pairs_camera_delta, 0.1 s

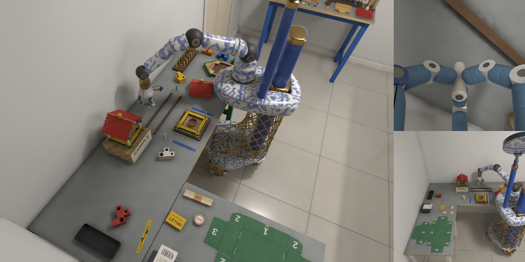R -300 -165 1520, -3 61 80, -28 76 -59, 8, tips 0 -12 132, 10 6 132, -11 7 132. Base. Camera 1183, 3 -60 -80

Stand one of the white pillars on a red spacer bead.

position x=+32 y=-41 z=+2 rotation rx=+0.3 ry=-6.0 rz=-8.0 grip=-8 thumb thumb_x=+0 thumb_y=+2 thumb_z=-1 index index_x=-4 index_y=-2 index_z=-3 middle middle_x=+4 middle_y=-2 middle_z=-3 | base forward=+0 left=+0 turn_left=+0.0
